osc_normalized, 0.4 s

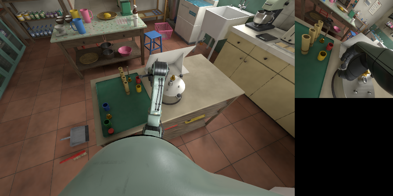R 660 -135 961, 5 0 -100, 100 -8 5, 38, tips 19 28 149, 31 85 150, 8 85 150, -13 48 80. Base. Head -9 54. Camera 102 -12 1544, 58 -10 -81, -16 -99 0

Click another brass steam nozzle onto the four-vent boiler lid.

[-0.208, 0.508, -0.118, -0.001, 0.014, 0.376, 0.35, 0.000, 0.000, 0.000, 0.000, 0.000, 0.000, 0.000, 0.000, 0.000, 0.000, 0.000, 0.000, 0.000, 0.000, 0.000, 0.000, 0.000]
